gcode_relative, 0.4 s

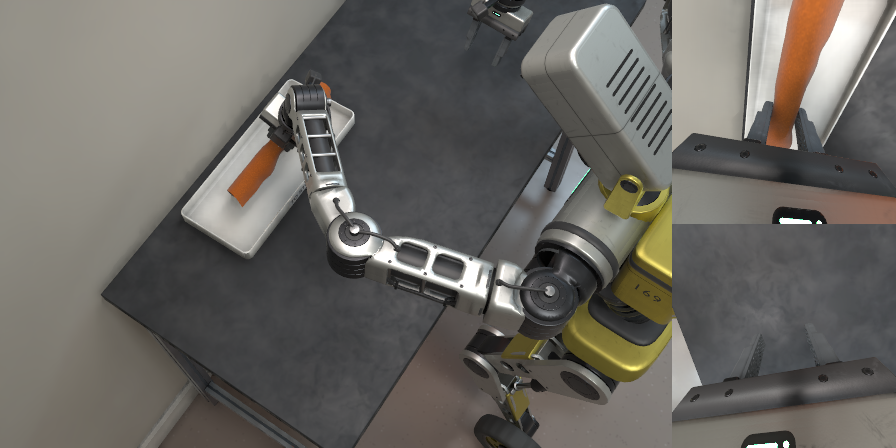R 451 -243 96, 6 35 -94, 99 5 9, 56. L 650 160 94, 40 3 -92, -91 -7 -40, 31. Base. Camera -36 708 1481, 31 -30 -90, -78 -62 -6

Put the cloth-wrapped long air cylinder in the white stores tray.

T2 G91 G1 X26.8 Y29.3 Z-4.6 A-0.1 B-0.2 C0.0 S22.2
